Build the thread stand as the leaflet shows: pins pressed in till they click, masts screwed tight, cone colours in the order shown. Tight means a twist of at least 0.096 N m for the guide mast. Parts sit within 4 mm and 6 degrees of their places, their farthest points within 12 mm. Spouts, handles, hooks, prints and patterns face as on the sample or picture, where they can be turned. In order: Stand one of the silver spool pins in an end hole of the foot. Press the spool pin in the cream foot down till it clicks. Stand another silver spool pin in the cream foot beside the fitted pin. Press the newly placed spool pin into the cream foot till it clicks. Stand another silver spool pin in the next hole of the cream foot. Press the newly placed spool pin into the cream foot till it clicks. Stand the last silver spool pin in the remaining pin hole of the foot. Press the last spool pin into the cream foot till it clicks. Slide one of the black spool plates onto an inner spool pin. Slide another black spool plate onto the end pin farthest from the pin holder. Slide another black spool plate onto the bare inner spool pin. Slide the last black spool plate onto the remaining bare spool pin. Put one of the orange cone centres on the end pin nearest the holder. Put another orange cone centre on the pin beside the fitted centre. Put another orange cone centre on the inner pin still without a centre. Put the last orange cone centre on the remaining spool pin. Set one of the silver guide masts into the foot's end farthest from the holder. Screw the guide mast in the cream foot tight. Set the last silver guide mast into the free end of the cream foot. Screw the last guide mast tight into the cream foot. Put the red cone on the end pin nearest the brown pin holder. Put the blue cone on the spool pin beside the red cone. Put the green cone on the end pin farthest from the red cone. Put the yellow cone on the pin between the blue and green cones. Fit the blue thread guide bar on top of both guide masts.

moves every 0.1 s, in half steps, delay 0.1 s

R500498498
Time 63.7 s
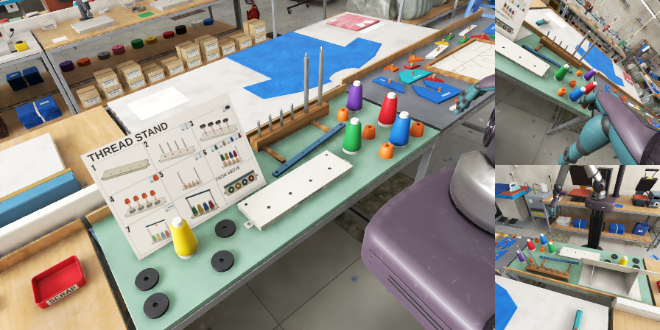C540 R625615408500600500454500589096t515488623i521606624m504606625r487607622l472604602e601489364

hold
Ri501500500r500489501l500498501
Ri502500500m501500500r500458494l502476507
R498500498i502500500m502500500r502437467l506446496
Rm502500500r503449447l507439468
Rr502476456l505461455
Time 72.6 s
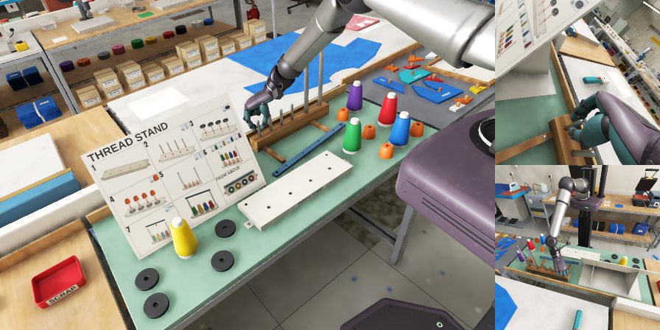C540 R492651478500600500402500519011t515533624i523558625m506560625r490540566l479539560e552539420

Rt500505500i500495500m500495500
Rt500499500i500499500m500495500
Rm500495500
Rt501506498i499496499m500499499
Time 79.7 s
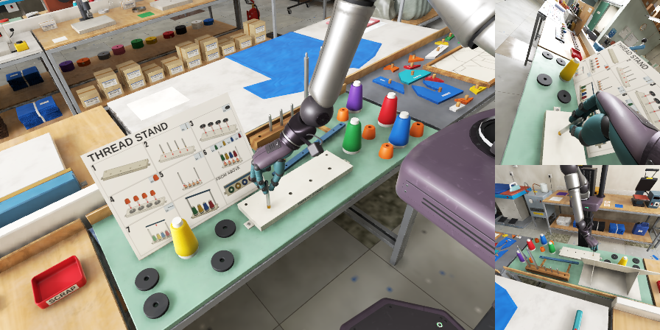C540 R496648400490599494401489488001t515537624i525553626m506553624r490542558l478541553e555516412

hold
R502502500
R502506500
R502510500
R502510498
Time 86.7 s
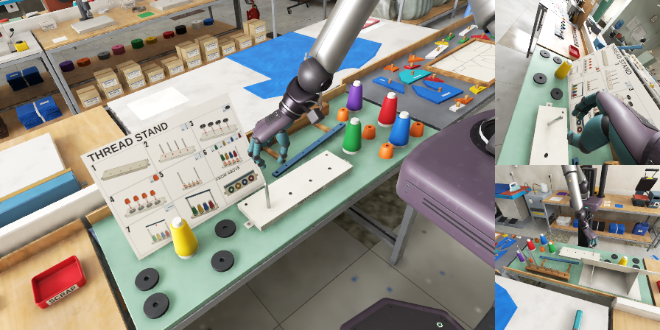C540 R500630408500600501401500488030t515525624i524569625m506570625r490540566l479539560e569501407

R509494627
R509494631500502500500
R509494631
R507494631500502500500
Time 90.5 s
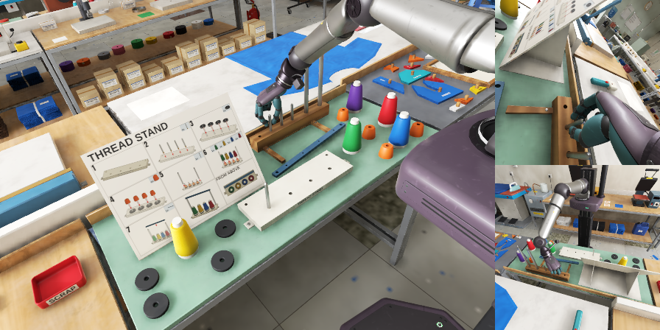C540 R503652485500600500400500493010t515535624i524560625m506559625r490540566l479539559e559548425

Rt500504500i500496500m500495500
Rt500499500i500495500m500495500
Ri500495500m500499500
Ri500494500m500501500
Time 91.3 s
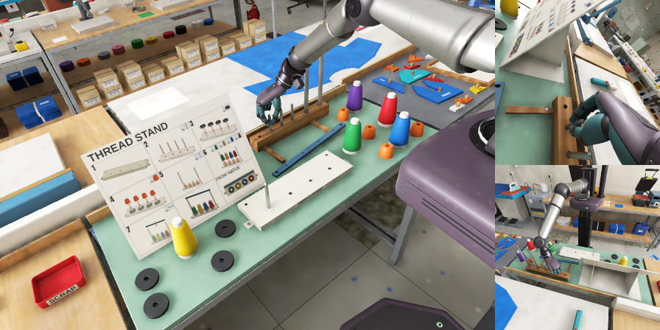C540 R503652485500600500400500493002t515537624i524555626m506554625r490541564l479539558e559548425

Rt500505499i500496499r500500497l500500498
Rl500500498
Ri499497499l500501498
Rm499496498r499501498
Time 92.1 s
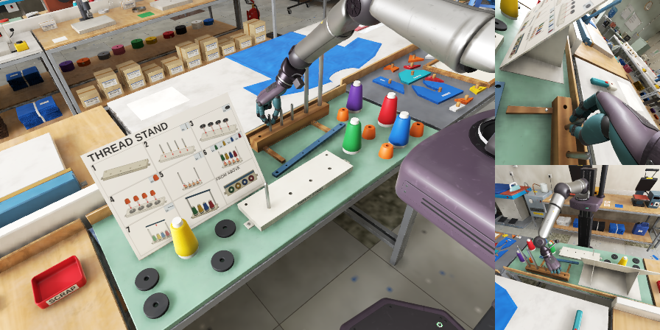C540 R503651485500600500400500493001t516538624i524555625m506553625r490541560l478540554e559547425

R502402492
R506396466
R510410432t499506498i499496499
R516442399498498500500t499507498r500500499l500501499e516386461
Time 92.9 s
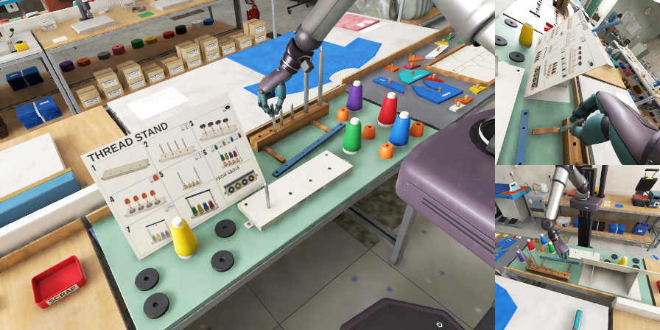C540 R506630462500600500400500491001t515538624i524554626m506553625r490542558l478541553e562516415

R520500361e532444472
R522500363498496500500
R520498363498496500500
R522500363
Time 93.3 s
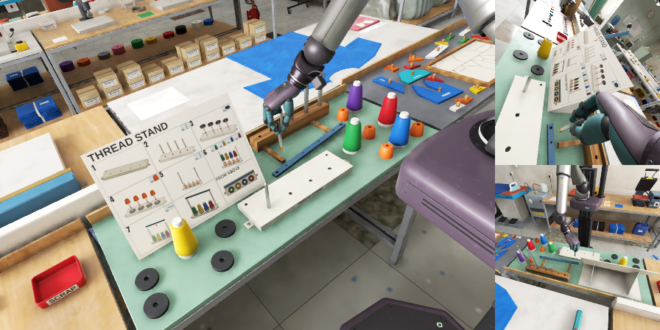C540 R509630438500600500401500489001t515538624i524554626m506553625r490543558l479541552e567505410

R520506367500496500500
R518532387e542514530
R513556415e543550559
R509564450498498500500e530564564
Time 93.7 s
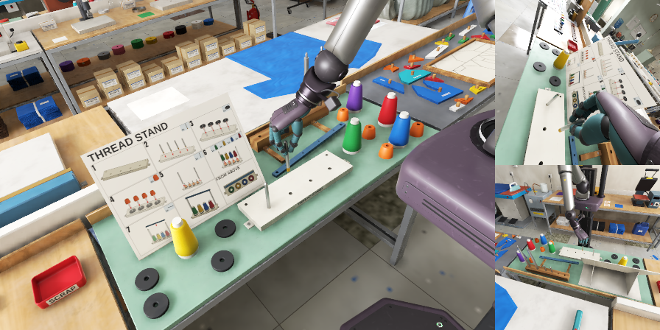C540 R512633416500600501401500488001t515538624i524554626m506553625r490543558l479541552e573501409

R505554478e511556545
R502530492e501532524
R502514496
hold
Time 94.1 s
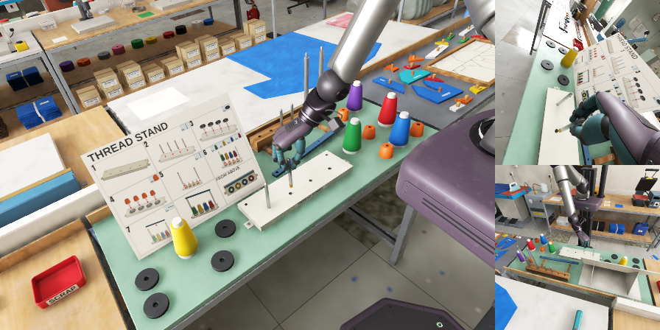C540 R513642412500600500401500487001t515538624i524554626m506553625r490543558l479541552e577510418

hold
hold
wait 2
R502510500500500504500
R504522500500500506500
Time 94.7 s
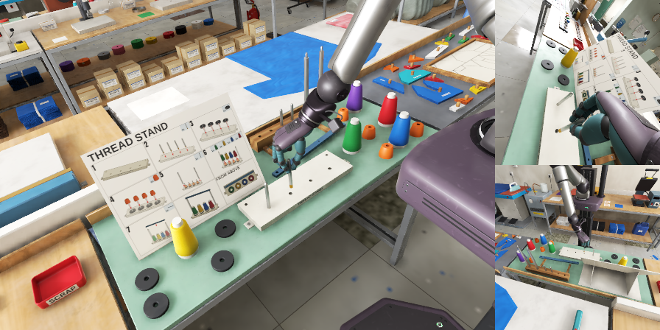C540 R513642412500600500401500487001t515538624i524554626m506553625r490543558l479541552e577511418

R504530498500500506500
R504528498500500506500
R502520498
R502516498
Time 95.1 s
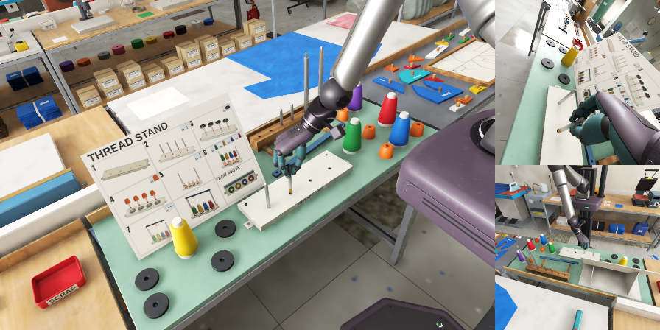C540 R513647412496600499401496487001t515538624i524554626m506553625r490543558l479541552e576515421

R502508498
hold
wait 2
R502502498
R502508498
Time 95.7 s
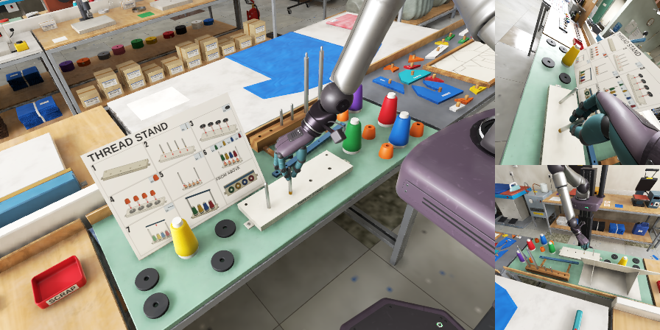C540 R513649412496600499401496487001t515538624i524554626m506553625r490543558l479541552e575517422

R502510498
R502510500
R502508500
hold
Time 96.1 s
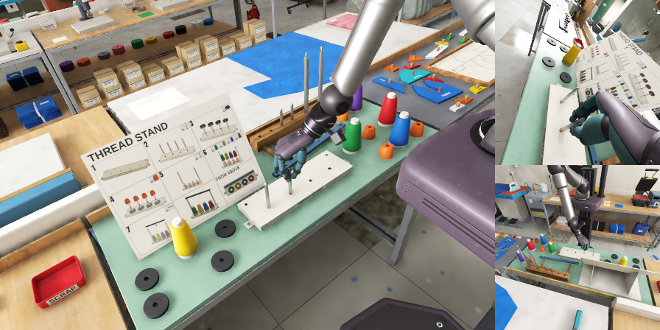C540 R513650412496600499401496487001t515538624i524554626m506553625r490543558l479541552e574518422

Ri499495498
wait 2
Rt500503499i499498499m500499499
Rt500501500i500501500m500500501
Rt500498500i500503500m500502500
Rt500496500i500504500m500504500
Rt500489500i501512500m500512500r500500502l500499502
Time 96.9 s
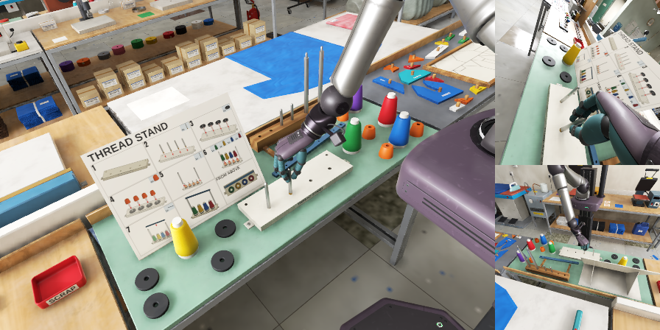C540 R513651412496600499401496487004t515537624i524556625m506554625r490543558l479541552e574518422

Rt500487500i501516500m500518500r500498503
Rt500491500i500511500m500512500r500499503l500498505
Ri499504500r500497504
Rm501500500r500498504l500499504
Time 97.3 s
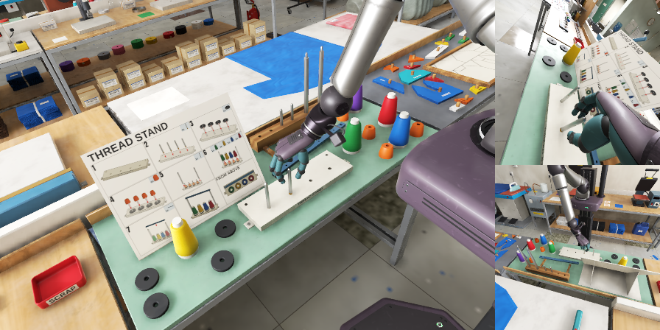C540 R513651412496600499401496487031t515525624i524570625m506570625r490541561l478539556e574519422

hold
R502496498500500498500r500500502l501500502
R502490498502500496500
R500484496502500494500r500501501
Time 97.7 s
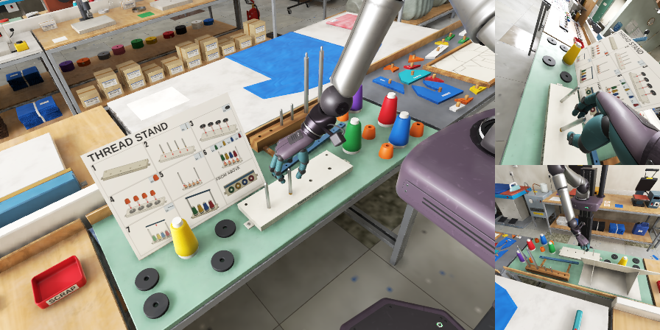C540 R513651412496600499401496487031t515524624i524570625m507570625r490539565l479539559e574518422

R502480494502500494500r500501501
R502484492500500496500
R504490494
hold
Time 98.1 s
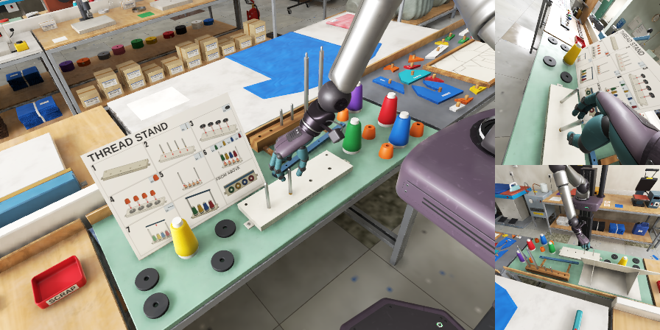C540 R513648411500600500401500487031t515524624i524570625m507570625r490540566l479539560e574515420

hold
hold
R507498486
R512500473
R516502457
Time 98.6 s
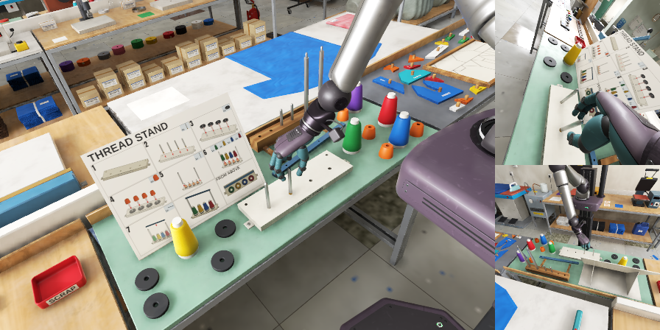C540 R513648411500600500401500487031t515524624i524570625m507570625r490540566l479539560e574515420

R519506451
R516518463
R511528479500500498500
R506532492
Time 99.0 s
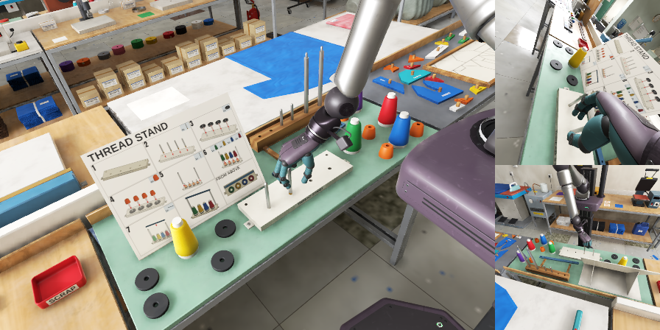C540 R516649403500600500401500487031t515524624i524570625m507570625r490540566l479539560e567513417

R502530496
R502524500
R504526498
R506528498
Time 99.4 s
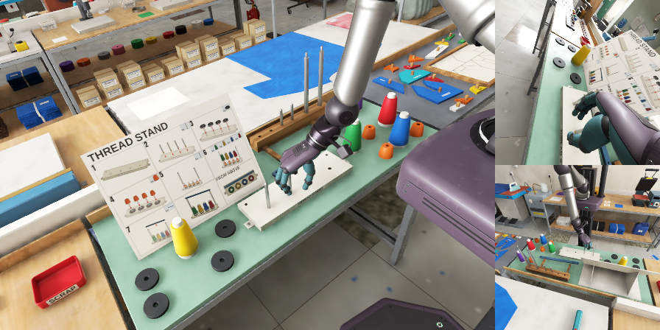C540 R516654403500600501401500487031t515524624i524570625m507570625r490540566l479539559e564517417

R506528496r500500501
R508530496l500501502
R508528494
hold
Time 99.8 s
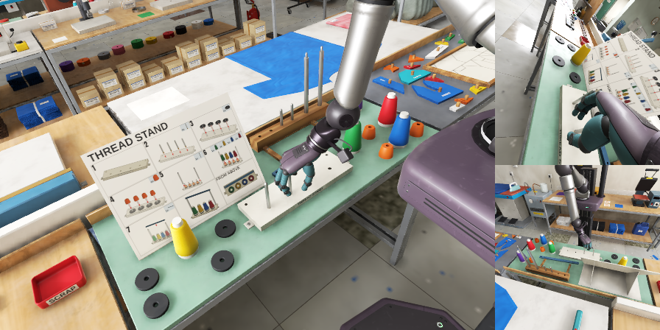C540 R516655403498600504401498486031t515524624i524570625m507570625r490540566l479539558e561518417

Rl501501503
Rr499500500
R508524492l501501504
R508514492
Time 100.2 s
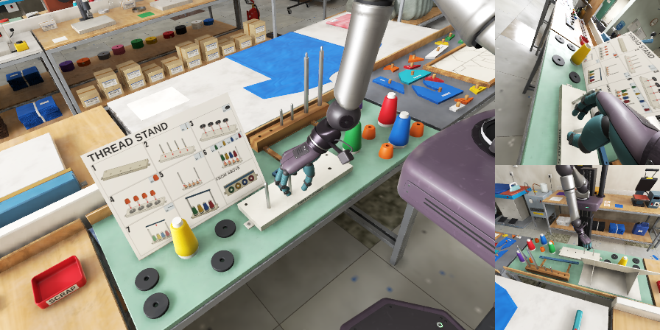C540 R515655404498600505401498486031t515524624i524570625m507570625r490540566l479539558e560518416

R508498492
R508482492r501500500l501500503
R504462494
R502428502l501500500
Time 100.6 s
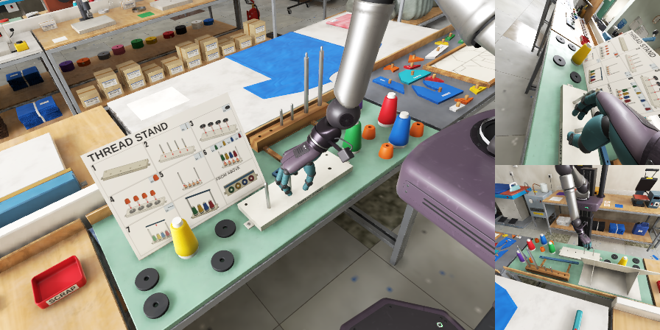C540 R516654403500600502401500487031t515524624i524570625m507570625r490540566l479540561e562517416

R501402510496502500500l500500499
R502402530l500500498e608442496
R501416550498506500500e596456495
R500434574500508500500e549460479
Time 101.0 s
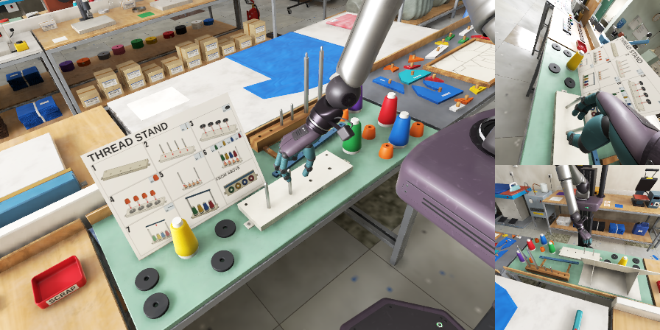C540 R516640405500600500401500487031t515524624i524570625m507570625r490540566l479539561e575506415

R498452598500510500500e496462468
R497470616500512500500e462476468
R499484630500512500500e455496483
R498490636500514500500e458514498
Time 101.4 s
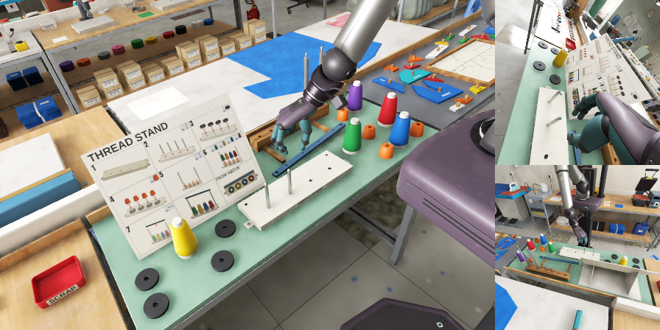C540 R516630421500600500400500493031t515524624i524570625m507570625r490540566l479539560e579500411

R498492638500514500500e463524510
R498492636500514500500e467532516
R498494636500514500500e469540522
R498494638500514500500e471546524
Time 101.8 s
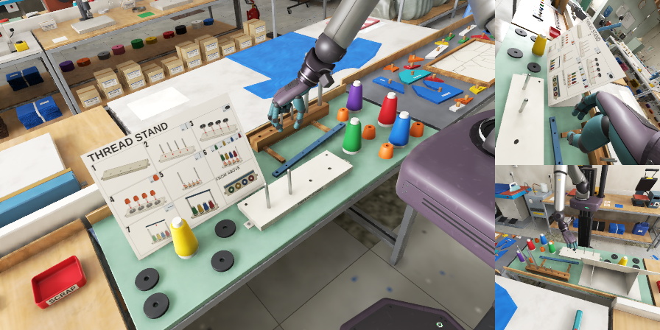C540 R515629445500600500400500501031t515524624i524570625m507570625r490540566l479539560e572503411

R496494638502514500500e472554528
R498492638502514500500e476560533
R498492636502514500500
R499502630500514500500
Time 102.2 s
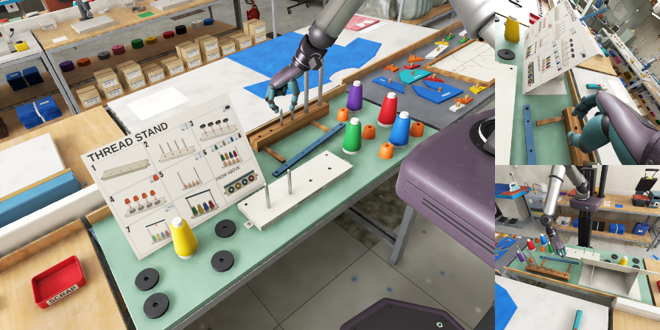C540 R514628469500600500400501509031t515524624i524570625m507570625r490540566l479539560e568512416

R498528612502512500500
R497552584502508500500
R499558548
R501548520502502502500
